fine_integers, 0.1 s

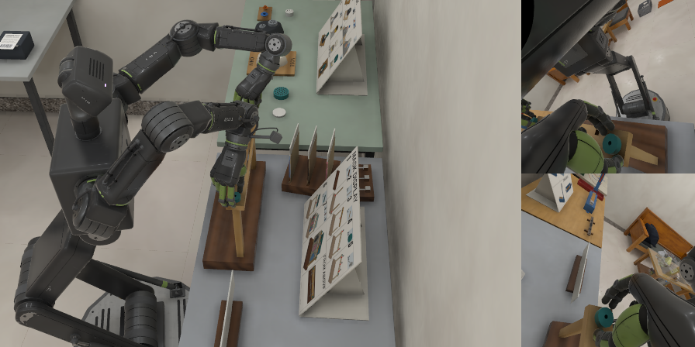R 379 -121 294, 1 0 -100, -54 -84 0, 38, tips 15 20 125, 23 73 125, 6 73 125, -10 40 64, -22 39 58. L 458 241 294, 0 0 -100, 89 46 0, 38, tips 15 -20 124, 24 -73 125, 6 -73 125, -10 -42 63, -22 -39 57. Base. Camera 349 -1261 1508, 6 71 -71, 99 -12 -4
37920,-12110,29416,-30127,8803,-97,3800,1522,1985,12456,2350,7265,12510,639,7305,12486,-1003,4027,6433,-2151,3890,5816,45760,24129,29376,-16300,-26848,13,3779,1549,-2012,12428,2379,-7278,12515,641,-7303,12520,-1029,-4168,6311,-2172,-3927,5728,0,0,0

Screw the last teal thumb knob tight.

37923,-12131,29414,-30127,8801,-102,3806,1534,1910,12460,2347,7273,12508,642,7312,12482,-1004,4030,6520,-2147,3914,5904,45761,24135,29377,-16301,-26852,10,3797,1560,-1994,12430,2376,-7285,12512,636,-7272,12520,-1031,-4171,6384,-2081,-3927,5969,2,10,2
